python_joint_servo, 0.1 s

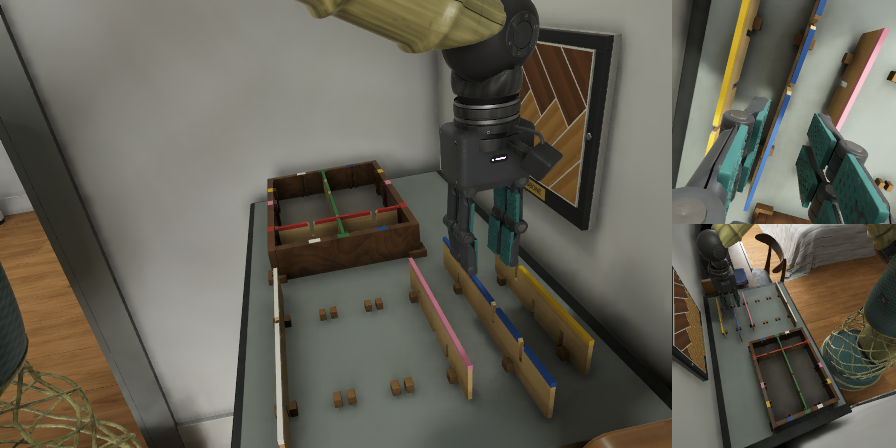R joints 131 10 25 75 -28 -63 107, 894 -133 124, 0 0 -100, -99 -12 0, 35. Torso joints 482. Camera 730 -582 410, 0 89 -45, 99 -6 -13
arm.servo_j([2.286, 0.172, 0.436, 1.309, -0.485, -1.107, 1.860])
arm.gripper.move(0.035)
torso.move(0.482)

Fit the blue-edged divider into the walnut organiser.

arm.servo_j([2.286, 0.169, 0.420, 1.301, -0.478, -1.104, 1.889])
